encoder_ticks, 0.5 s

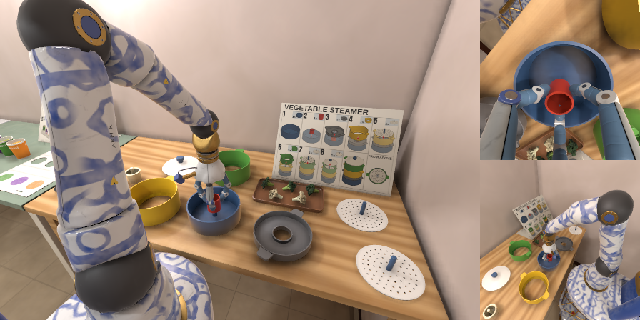R joints -43 16 -46 126 16 44 -33, 403 10 73, -1 0 -100, 94 34 -1, 35, tips 0 -26 146, 22 13 146, -22 12 146. Torso joints 437. Base. Camera -88 -261 540, 81 29 -51, 32 -95 -3
1557,2226,1526,3486,2228,2553,1669,35,0,-26,146,22,13,146,-22,12,146,437,0,0,2048

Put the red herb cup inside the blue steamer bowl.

1590,2273,1562,3494,2280,2510,1631,20,0,-14,141,7,4,139,-8,3,139,437,0,0,2048
